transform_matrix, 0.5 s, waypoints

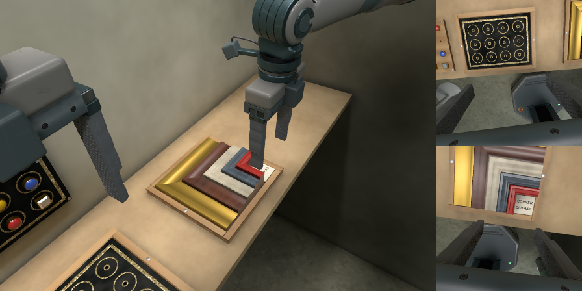R 510 -150 140, 1 0 -100, -7 -100 0, 90. L 563 230 301, 0 0 -100, 0 -100 0, 128. Base. Camera 342 271 553, 43 -61 -67, -84 -54 -5
right matrix: 0.998 -0.067 0.011 0.510 -0.067 -0.998 -0.001 -0.150 0.011 0.001 -1.000 0.140; gripper: 0.090
left matrix: 1.000 0.000 -0.002 0.563 0.000 -1.000 -0.001 0.230 -0.002 0.001 -1.000 0.301; gripper: 0.128
base: 0.000 0.000 0.000

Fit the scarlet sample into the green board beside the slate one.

right matrix: 0.998 -0.067 -0.002 0.504 -0.067 -0.998 -0.001 -0.148 -0.002 0.001 -1.000 0.146
left matrix: 1.000 0.000 -0.001 0.563 0.000 -1.000 -0.001 0.230 -0.001 0.001 -1.000 0.300
base: 0.000 0.000 0.001
